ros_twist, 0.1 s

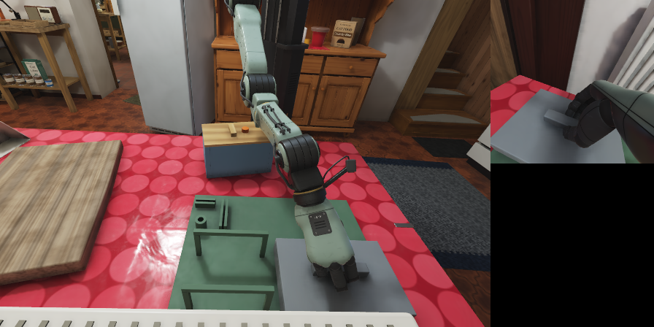R 275 799 81, -34 19 -92, 50 87 0, 18, tips 19 38 148, 31 75 150, 8 75 149, -14 50 71. Base. Camera 600 904 539, -43 -67 -60, -86 50 5

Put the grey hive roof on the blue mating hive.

twist: {linear: {x: 0.000, y: 0.000, z: 0.050}, angular: {x: 0.00, y: 0.00, z: 0.00}}
gripper: {position: 0.003}
thumb: {thumb_x: 0.000, thumb_y: 0.000, thumb_z: 0.000}
index: {index_x: 0.000, index_y: 0.000, index_z: 0.000}
middle: {middle_x: 0.000, middle_y: 0.000, middle_z: 0.000}
ring: {ring_x: 0.000, ring_y: 0.009, ring_z: -0.020}
cmd_vel: {linear: {x: 0.000, y: 0.000}, angular: {z: 0.00}}
